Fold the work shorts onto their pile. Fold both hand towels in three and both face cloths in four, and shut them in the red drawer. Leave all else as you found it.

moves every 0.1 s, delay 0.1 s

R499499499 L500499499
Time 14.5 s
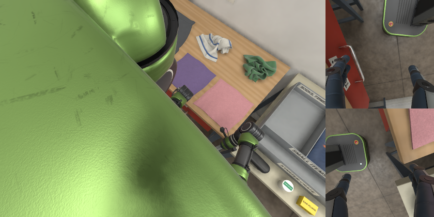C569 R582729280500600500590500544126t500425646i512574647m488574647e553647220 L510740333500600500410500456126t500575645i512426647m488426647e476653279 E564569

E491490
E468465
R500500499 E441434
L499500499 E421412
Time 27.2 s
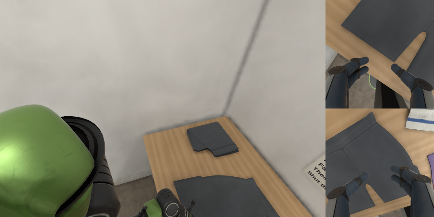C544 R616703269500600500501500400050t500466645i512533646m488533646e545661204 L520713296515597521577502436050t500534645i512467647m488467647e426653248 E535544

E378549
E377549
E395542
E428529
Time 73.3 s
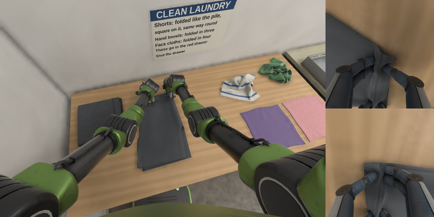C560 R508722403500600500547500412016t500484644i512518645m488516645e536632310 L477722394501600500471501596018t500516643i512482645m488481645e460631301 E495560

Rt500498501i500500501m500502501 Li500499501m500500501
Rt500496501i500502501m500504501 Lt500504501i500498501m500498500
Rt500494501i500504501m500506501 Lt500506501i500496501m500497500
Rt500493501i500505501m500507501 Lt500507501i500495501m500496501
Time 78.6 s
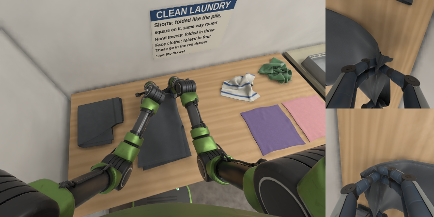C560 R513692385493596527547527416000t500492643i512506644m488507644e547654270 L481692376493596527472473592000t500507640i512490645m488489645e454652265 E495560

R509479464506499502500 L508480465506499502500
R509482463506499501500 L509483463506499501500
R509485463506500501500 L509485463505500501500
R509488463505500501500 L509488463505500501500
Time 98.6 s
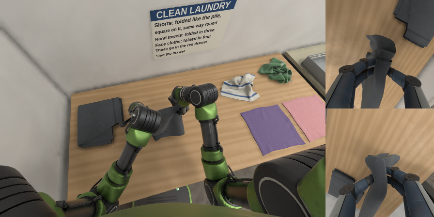C560 R513660346491599511574514434006t500490642i512513645m488513646e549655261 L472660325495599513446487583007t500510642i512486645m488486645e446656245 E495560

R482489535501493502500 L489490521502492500500
R482493533501493502500 L490494520502492500500
R482496532501492502500 L490497520502492500500
R482498531501492502500 L490498520502492500500
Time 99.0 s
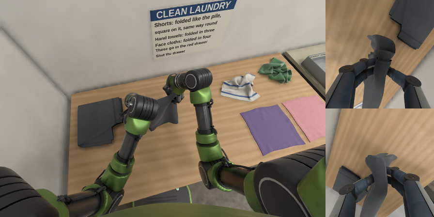C560 R507657358488599510579516441006t500490642i512513645m488514646e545653274 L469657333494599514439486578007t500510642i512486645m488486645e449655251 E495560

R482499532501493502500 L490499521502492500500m500515494
R482499532501493502500 L491499521501492499500
R482499532501493502500 L491499521501492499500
R481498532501492502500 L491499521501492499500
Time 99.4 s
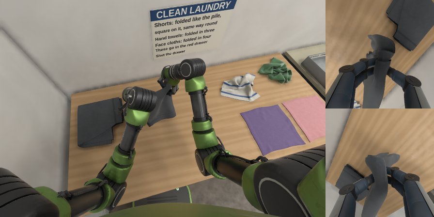C560 R501657369485598509584518448006t500490642i512513645m488514646e543649284 L466657340494599515432485572007t500510642i512486645m488486645e451654257 E495560

R480498533501492502500 L490499522502492500500i500515494
R480498533501492502500 L490499523502492500500
R480498533501493501500 L490499523502492500500
R479498534501493501500 L490499523502492500500m500515494
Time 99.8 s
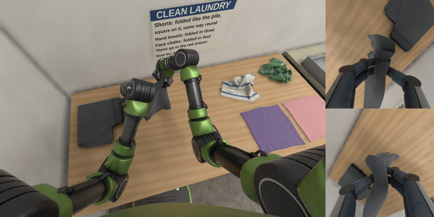C560 R494657380483598508588519456006t500491642i512513645m488514646e539643294 L462657348493599515426484565007t500510642i512487645m488486645e452653262 E495560

R478498534501493502500 L490498524502492500500
R478499534501492502500 L490498524502492499500
R478498534502492502500 L490498525502492499500
R478498535502492502500 L490499525501492499500i500515494
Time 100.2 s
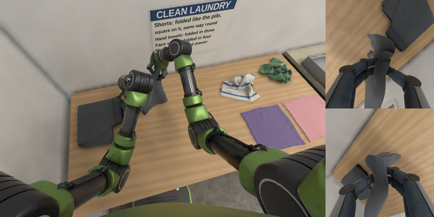C560 R487657392480598507591521464006t500491642i512513645m488514646e536636305 L459657356492598516420484558007t500510642i512487645m488486645e453650269 E495560

R477498535501493502500 L490499526501492500500
R479498534501493502500 L490499524502492500500
R485498523 L493499517
R492498512 L496498508501497500500m500515494
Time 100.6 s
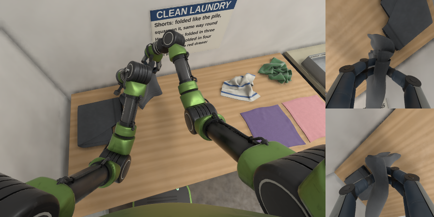C560 R479657404478597506593523472005t500491642i512513645m488514646e532625315 L456657365491598517415484550007t500510642i512487645m488486645e454648275 E495560

R497498502 Li500515494
hold
hold
hold
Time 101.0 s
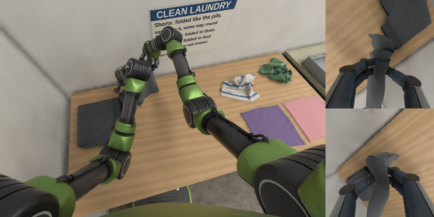C560 R478657406477597507593524473005t500491642i512513645m488514646e532625316 L455657366490598517414483548006t500510642i512487645m488486645e454647276 E495560

hold
hold
hold
L501499498
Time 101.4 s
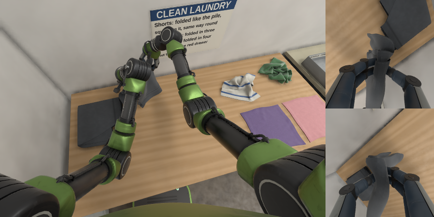C560 R478657406477597507593524473005t500491642i512513645m488514646e532625315 L455657366490598517414483549006t500510642i512487645m488486645e454647276 E495560

hold
hold
hold
hold
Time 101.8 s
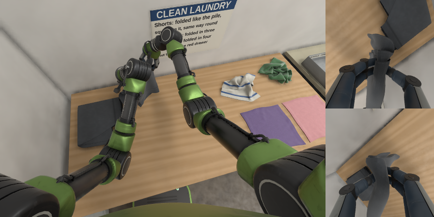C560 R478657406477597507593524473005t500491642i512513645m488514646e532625316 L455657366490598517414483548006t500510642i512487645m488486645e454648276 E495560

hold
hold
hold
hold
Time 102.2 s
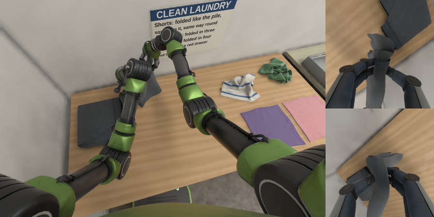C560 R478657406477597507593524473005t500491642i512513645m488514646e532625315 L455657366490598517414483549006t500510642i512487645m488486645e454647276 E495560

hold
hold
hold
hold
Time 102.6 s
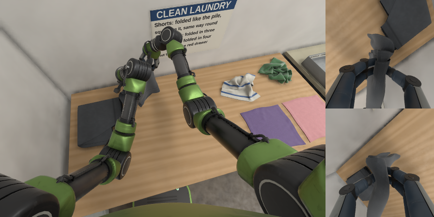C560 R478657406477597507593524473005t500491642i512513645m488514646e532625316 L455657366490598517414483549006t500510642i512487645m488486645e454647276 E495560

hold
hold
hold
hold
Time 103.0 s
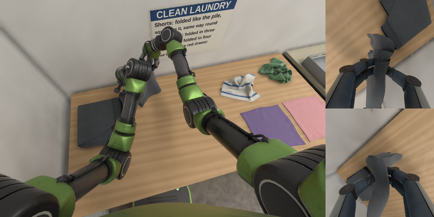C560 R478657406477597507593524473005t500491642i512513645m488514646e532625316 L455657366490598517414483549006t500510642i512487645m488486645e454647276 E495560

hold
hold
hold
hold
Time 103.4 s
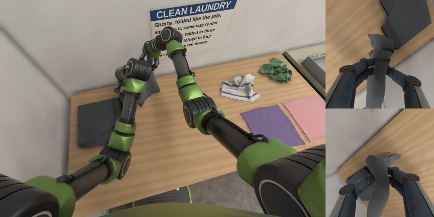C560 R478657406477597507593524473005t500491642i512513645m488514646e532625316 L455657366490598517414483549006t500510642i512487645m488486645e454647276 E495560

hold
hold
hold
hold
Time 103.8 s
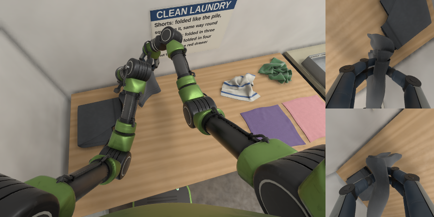C560 R478657406477597507593524473005t500491642i512513645m488514646e532625316 L455657366490598517414483549006t500510642i512487645m488486645e454647276 E495560

hold
hold
hold
hold
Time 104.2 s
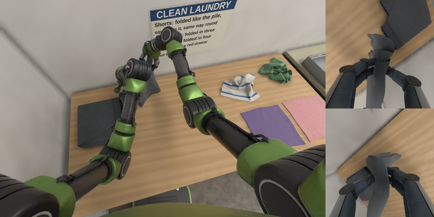C560 R478657406477597507593524473005t500491642i512513645m488514646e532625316 L455657366490598517414483549006t500510642i512487645m488486645e454647276 E495560

hold
hold
hold
hold
hold
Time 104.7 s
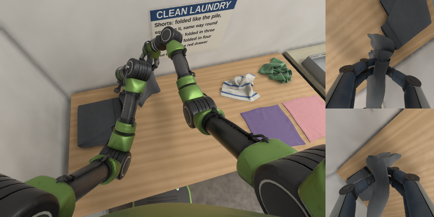C560 R478657406477597507593524473005t500491642i512513645m488514646e532625316 L455657366490598517414483549006t500510642i512487645m488486645e454647276 E495560

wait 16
R501498499
R502498499 L501498499
R503499499 L502498499 B500500502
R505499499 L504499500 B500500503
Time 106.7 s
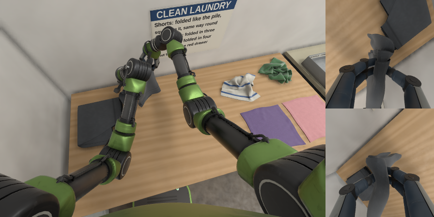C560 R478657406477597507593524473005t500491642i512513645m488514646e532625316 L456657366490598517414483549006t500510642i512487645m488486645e454647276 E495560

R506499499500501500500 L505499500500501499500 B500500504
R508498499 L506499500 B500500505
R510498499500502500500 L508499500501502500500 B500501506
R512498499 L509499501 B500501507
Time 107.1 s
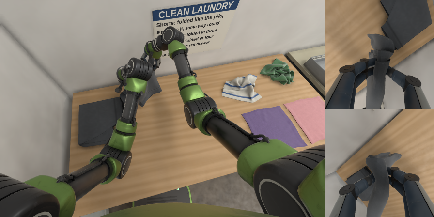C560 R481657406477597507593524472005t500491642i512513645m488514646e533625315 L457657367491598517415484550006t500510642i512487645m488486645e454647277 E495560

R513499499500502500500 L510499501501502500500 B501500508
R514499499500502500500 L511498501500502500500 B501500509
R517499500500502500500 L514499502500503500500 B500501510
R519499500500503500500 L515499502 B500501511
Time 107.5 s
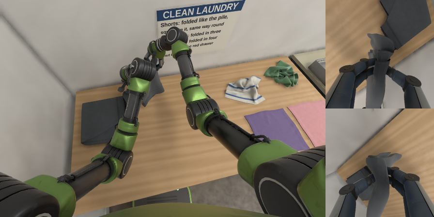C560 R485657406478597507592524469005t500491642i512513645m488514646e535627314 L461657368491598517416483552006t500510642i512487645m488486645e456647277 E495560

R520498499500503500500 L516499501500503500500 B501500512
R521498499500503500500 L517499501500503499500 B501500513
R523499499500503500500 L518499502500503499500 B500501513
R525500499500503500500 L520499503500504500500 B500501514
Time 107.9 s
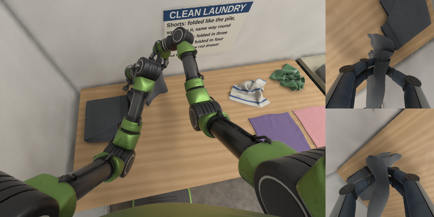C560 R492657406478597508591524466005t500491642i512513645m488514646e538628313 L467657369492598517418484555006t500510642i512487645m488486645e458646278 E495560

R526499498500504500500 L521498502500504500500 B501501516
R527498498500504500500 L522499501501504500500 B501501517
R529498498500504499500 L523499502501504500500 B501501517
R530499497500504499500 L524499502500504500500 B500501517
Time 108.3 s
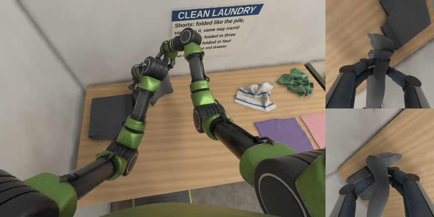C560 R501657406478597509589524462005t500491642i512513645m488514646e542631312 L474657370493598518421483559006t500510642i512487645m488486645e461645279 E495560

R532499496500505500500 L525498502500505499500 B500501518
R532498495500505500500 L526498500500505499500 B501501519
R533498495500505500500 L527499500501505500500 B501501520
R534499495500505500500 L528499501501505500500 B501501521
